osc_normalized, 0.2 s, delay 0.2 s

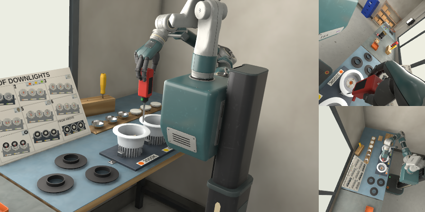R 347 -112 302, 7 1 -100, -3 100 1, 36, tips 15 18 124, 24 69 125, 6 70 126, -10 43 56, -22 42 50. Base. Camera -474 968 664, 54 -78 -33, -80 -59 9

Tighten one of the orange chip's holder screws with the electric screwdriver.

[0.001, 0.059, -0.110, -0.001, 0.004, -0.052, 0.57, 0.000, 0.000, 0.000, 0.000, 0.000, 0.000, 0.000, 0.000, 0.000, 0.000, 0.000, 0.000, 0.000, 0.000, 0.000, 0.000, 0.000, 0.000]
